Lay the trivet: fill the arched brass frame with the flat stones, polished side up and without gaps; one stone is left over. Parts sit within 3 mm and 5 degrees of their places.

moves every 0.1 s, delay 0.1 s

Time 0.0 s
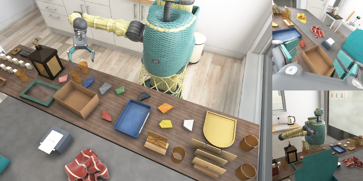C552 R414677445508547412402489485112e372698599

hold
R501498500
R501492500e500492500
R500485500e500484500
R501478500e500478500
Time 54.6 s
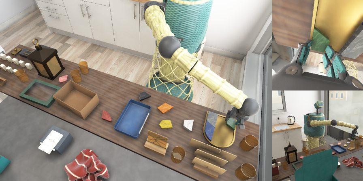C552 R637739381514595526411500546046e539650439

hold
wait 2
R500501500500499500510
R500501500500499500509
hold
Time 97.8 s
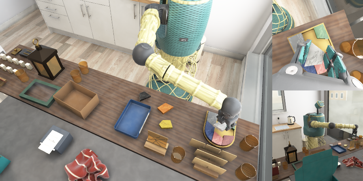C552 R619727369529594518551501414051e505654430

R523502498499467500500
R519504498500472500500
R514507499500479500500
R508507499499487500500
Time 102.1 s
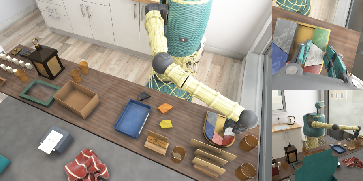C552 R631739368516594530589500454051e530668428

hold
hold
hold
R500494500
R499487501500500500517
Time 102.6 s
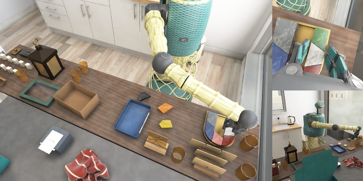C552 R631739368516594530589500454060e530668428

R493480504499501501500
R485477507497502502500
R474480510494504503500
R467488513492505503500
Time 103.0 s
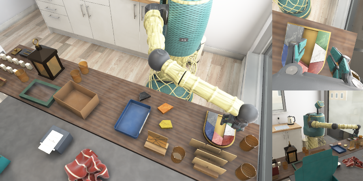C552 R626731370514595526588500452077e525662428

R472494512491505502500
R481496509492504501500
R484497507491503500500
R480497507489504500500
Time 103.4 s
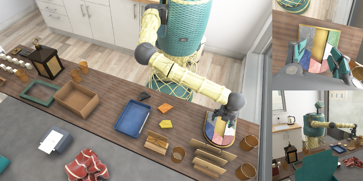C552 R615728374513598512584495447077e507653430

R470496511484506499500
R462495515480507499500
R453494520479508500500
R446496523482509501500
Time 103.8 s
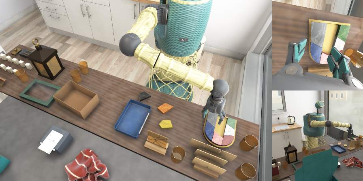C552 R600727379514598484579479442077e488643436

R443498525490510503500
R443500525498510506500
R442502525505510510500
R442503525510511512500e478489517
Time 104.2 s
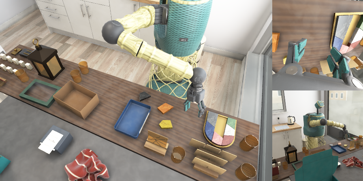C552 R574726390506595470571475434077e467633448

R442505525510511513500e482492515
R443507524509511514500e484492514
R450508521505509512500
R459508518501507510500
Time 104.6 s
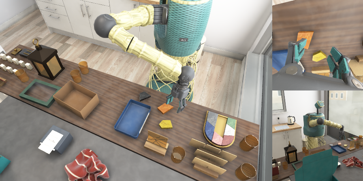C552 R549728400484597482562495422077e457628456

R471511513500505507500
R484512506500503504500
R493511502500502503500
R497508500
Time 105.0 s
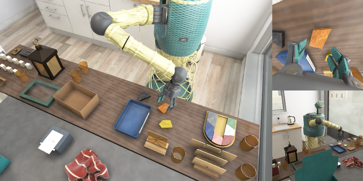C552 R538733404476595482557499418077e452627460

R500504500
R500502500
R500501500
hold
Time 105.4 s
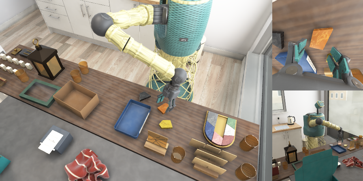C552 R537735404474595482557500418077e452628459

hold
R499504500500500500488
R498509501
R498511501
R499510500
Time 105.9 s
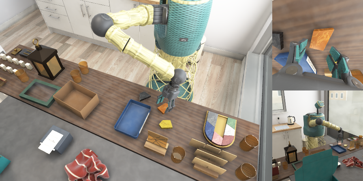C552 R537737405474595482557500418065e452629459

R500507500
R500504500
hold
hold
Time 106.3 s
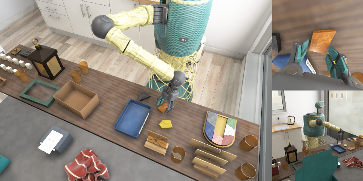C552 R536740405474595482557500418065e452631458

R501500500500500500460
R501500500500500500460
R500500500500500500460
R500500500500500500490
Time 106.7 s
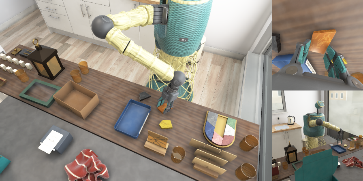C552 R536741405474595482557500418053e453631458

R500500500500500500490
R500500500500500500490
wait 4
R501493500
R502485500500501500500
R506478499500505500500e503492501
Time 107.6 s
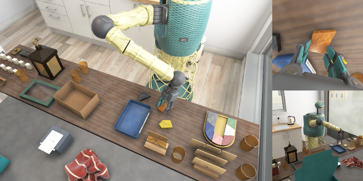C552 R536740404474595482557500418053e453630458

R511476498500510500500
R520481495500518500500
R529488493500525501500
R537491491501530501500
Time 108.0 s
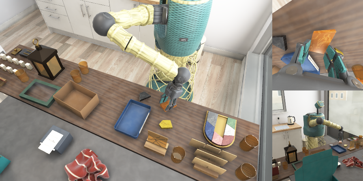C552 R541731404472595486542500409053e457626456

R540492490500534500500
R540493490500536500500
R541494490500536500500e538506480
R541495490499535500500
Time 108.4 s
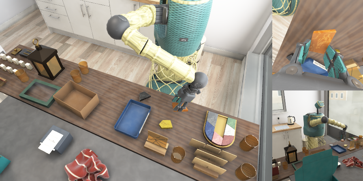C552 R558727400468595503493501400053e476625446

R541496490499535500500
R541496490499536500500
R541497490500536500500
R541498490500536499500
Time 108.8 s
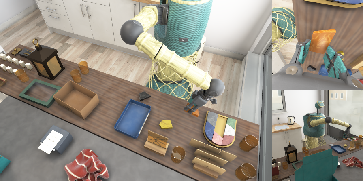C552 R577726396474595519441500419053e493628439

R541499490499536499500
R541500490499536500500
R541501490499535500500
R541503490499535500500
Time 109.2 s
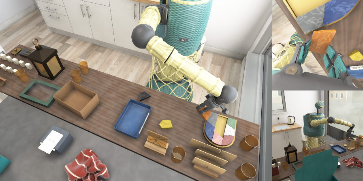C552 R596725391488595530407500462053e506631435

R540503489499536500500
R538503490499534499500
R535504491499531499500
R528506493500525500500
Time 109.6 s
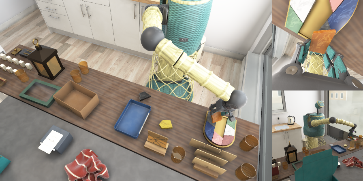C552 R614726387504595532401500515053e516633433

R520507494500518500500
R513508496499512499500
R506508498499507499500
R502506500
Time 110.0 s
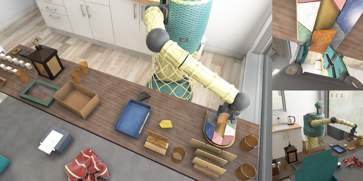C552 R624730385514595529410500543053e522635433

R500504500
R500503500
R500502500
hold
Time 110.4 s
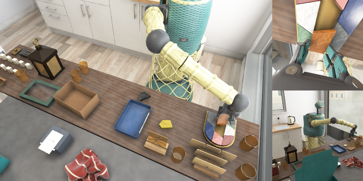C552 R624732385515595528411500546053e522636432

R500500500
hold
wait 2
R499499500
R499499500500500501500
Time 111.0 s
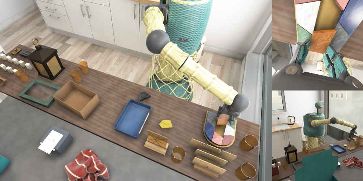C552 R624733385515595528411500545053e522636432

R499500499
R500501500
R500503500
R500504500
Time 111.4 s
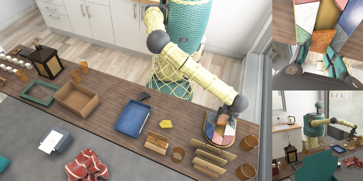C552 R624733384514595528411500545053e522636432

R500504500
R500504500
R500504500
R500504500
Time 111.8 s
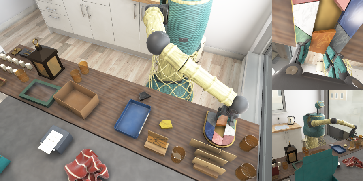C552 R624736384514595528411500545053e523638432

R500503501
R501502501
R501501501
hold
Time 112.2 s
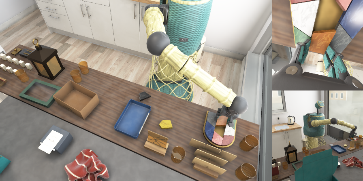C552 R624737384514595528411500545053e523638432

R500500500
R500501500
hold
hold
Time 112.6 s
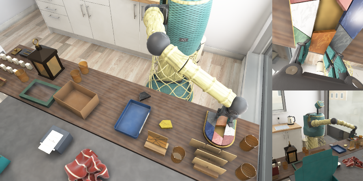C552 R624738384514595528411500545053e523639431

hold
hold
R500501501500499500510
R500501501500499500509
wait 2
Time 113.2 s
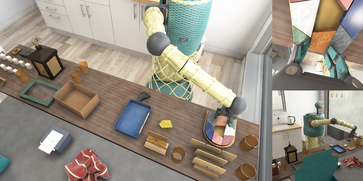C552 R624738385514595528411500545063e523639431

hold
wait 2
R500493500
R499486501500501501515
R493479503499502501500
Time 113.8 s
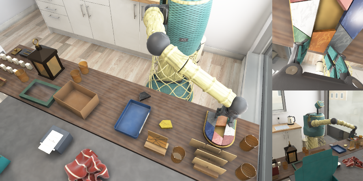C552 R624737385514595528411500545062e523638432

R486477506497502501500
R475481510495503502500
R468488514494505502500
R471493512493505502500
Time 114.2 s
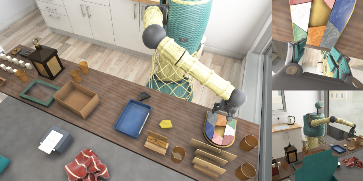C552 R618728387513596523412500548077e516629435

R478496509493504501500
R479497508492503500500
R474497510489504500500
R463495514484507500500
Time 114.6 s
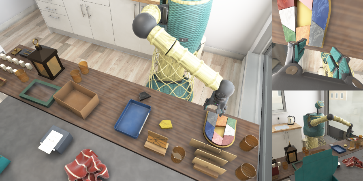C552 R606726391513598511416506554077e504618441

R455494517481509500500
R449494521482509500500
R445496523484509501500e492444543
R443497523489510502500e496452540
